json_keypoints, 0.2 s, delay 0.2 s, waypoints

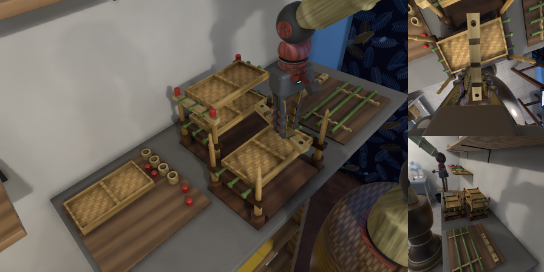R 374 -16 276, 0 -1 -100, -29 -96 1, 25. Base. Camera 25 516 811, 60 -44 -67, -66 -74 -10
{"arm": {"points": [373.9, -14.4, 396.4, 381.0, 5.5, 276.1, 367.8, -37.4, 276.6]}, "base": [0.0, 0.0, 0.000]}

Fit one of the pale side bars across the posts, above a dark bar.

{"arm": {"points": [393.0, 80.5, 413.0, 393.0, 96.7, 293.0, 392.5, 64.4, 293.0]}}
